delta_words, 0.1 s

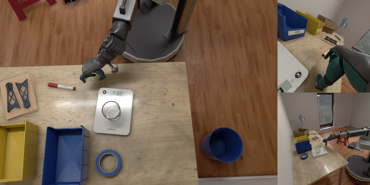R -218 947 350, -9 96 -27, -97 -14 -18, 35, tips 15 11 113, 15 86 117, 6 36 87, -9 31 78, -19 32 71. Camera 1003, 0 96 29, 100 0 0

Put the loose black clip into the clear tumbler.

R left 21 down 6 away 17 tipaway 8 ccw 3 close 10t501505493i502490488m500500500r500500500l501500500
